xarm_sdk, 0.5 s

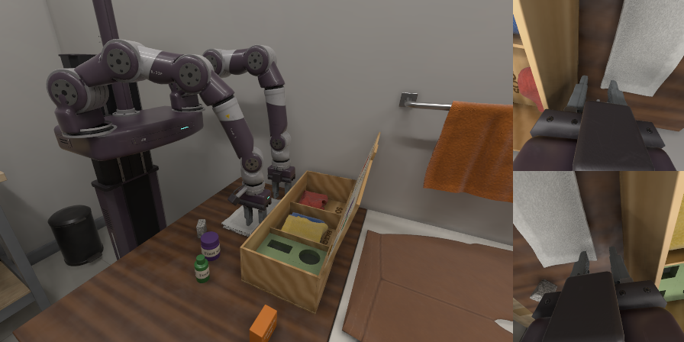R 459 39 49, 4 2 -100, 100 0 4, 40. L 461 240 52, 7 1 -100, -100 1 -7, 40. Base. Camera 793 -530 532, -46 79 -41, 87 50 -1
right.set_servo_cartesian([458.9, 38.7, 49.5, 177.7, -1.2, 90.3])
right.set_gripper_position(359)
left.set_servo_cartesian([460.7, 239.7, 51.6, -176.2, 0.7, -90.6])
left.set_gripper_position(359)
base.move(0.0, 0.0, 0.0)

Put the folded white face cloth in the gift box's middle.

right.set_servo_cartesian([456.6, 35.6, 81.6, 177.7, -1.2, 88.5])
left.set_servo_cartesian([459.0, 237.3, 78.3, -176.3, 0.6, -87.5])
base.move(-0.1, 0.1, 0.0)
